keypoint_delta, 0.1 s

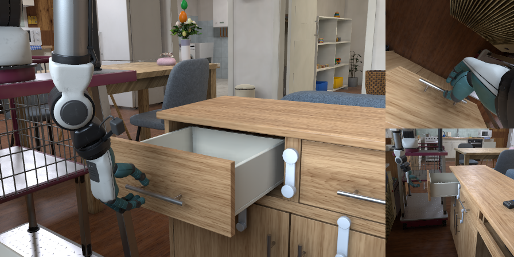R -116 304 741, 60 47 65, -32 88 -34, 22, tips 15 28 124, 21 66 125, 5 65 125, -13 66 121. Camera 944, -1 23 97, 100 3 0

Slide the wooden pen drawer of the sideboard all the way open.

R500500500502496502499503499t500500500i500500500m500500500r500500500
